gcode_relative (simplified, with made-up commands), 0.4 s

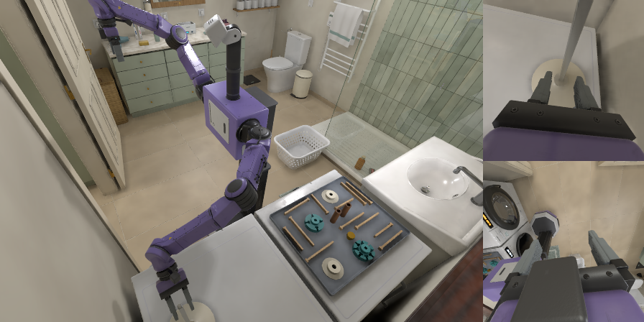R 431 -414 580, 0 0 -100, 0 -100 0, 94. L 588 582 109, 1 79 -61, 100 -2 0, 44. Base. Camera 566 842 1022, -41 -59 -70, -84 54 4

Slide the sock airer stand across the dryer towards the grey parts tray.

T2 G91 G1 X0.2 Y30.9 Z-32.2 A-0.4 B0.1 C0.4 S44.0
